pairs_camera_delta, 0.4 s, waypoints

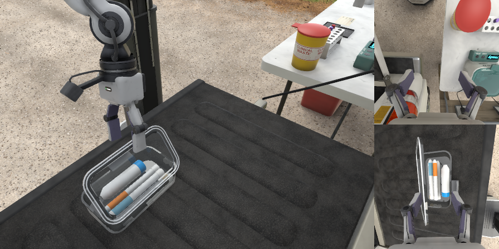R -120 31 560, 2 92 38, -75 -24 62, 67. L 530 -370 853, 1 74 67, 64 -51 57, 96. Camera 528, -1 -75 -67

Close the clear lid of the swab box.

R: position x=-24 y=+16 z=+43 rotation rx=-6.8 ry=+5.5 rz=-6.1 | L: position x=+0 y=+0 z=+0 rotation rx=-0.1 ry=+0.1 rz=-0.1
